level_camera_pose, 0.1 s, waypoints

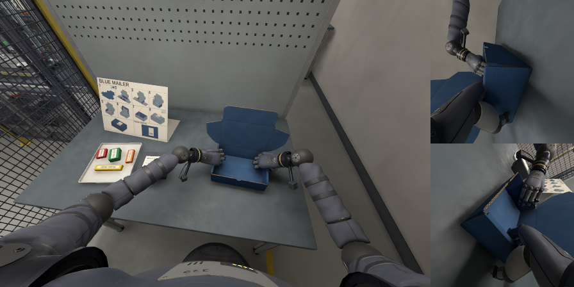R 241 659 384, 16 94 30, -97 8 24, 52, tips 15 14 125, 21 82 125, 4 79 125, -13 79 121, -27 82 109. L 10 649 437, 27 72 63, -95 8 32, 5, tips 18 -35 122, 21 -54 122, 5 -56 122, -12 -56 120, -28 -61 109. Base. Head 4 51. Camera 682, 0 77 64, 100 0 0
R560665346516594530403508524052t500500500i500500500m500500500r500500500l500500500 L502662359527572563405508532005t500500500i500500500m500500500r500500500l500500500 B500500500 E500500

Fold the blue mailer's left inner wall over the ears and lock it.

R560669346518594528403511523058i506514499m500499500l499500500 L503669359531571564406510534000t501475490i500505498m499501500 E497500
